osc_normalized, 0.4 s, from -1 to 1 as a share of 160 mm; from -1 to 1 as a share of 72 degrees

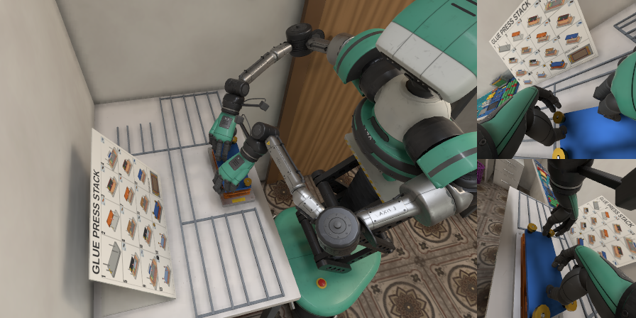R 464 -199 75, 6 9 -99, 56 82 11, 37, tips 15 21 124, 23 73 126, 6 73 125, -10 40 66, -22 39 60. L 486 -68 80, 0 0 -100, -94 -34 0, 36, tips 15 -21 124, 24 -72 125, 6 -72 125, -10 -40 66, -21 -39 59. Base. Camera 654 490 948, -20 -59 -78, -97 25 6

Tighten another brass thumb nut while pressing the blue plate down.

[0.000, 0.000, 0.000, 0.000, 0.000, 0.000, 0.27, 0.000, 0.000, 0.000, 0.000, 0.000, 0.000, 0.000, 0.000, 0.000, 0.000, 0.000, 0.000, 0.000, 0.000, 0.000, 0.002, 0.005, -0.002, 0.000, 0.000, 0.000, 0.90, 0.000, -0.059, -0.012, 0.002, 0.038, -0.005, -0.001, 0.037, -0.005, 0.000, 0.000, 0.000, 0.000, 0.000, 0.000, 0.000, 0.000, 0.000]
